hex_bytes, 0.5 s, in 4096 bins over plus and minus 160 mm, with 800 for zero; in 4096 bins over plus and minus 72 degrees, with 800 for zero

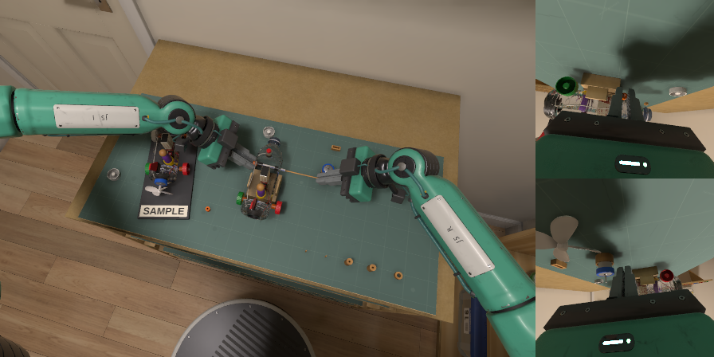R 114 656 264, -69 70 18, -25 0 -97, 2. L -59 654 310, 68 71 -18, 26 0 97, 9. Base. Camera 700, -2 93 38, 100 3 0

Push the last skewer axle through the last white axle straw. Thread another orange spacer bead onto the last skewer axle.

7BB80484A800800800FFF800800800800800800FFE800800800
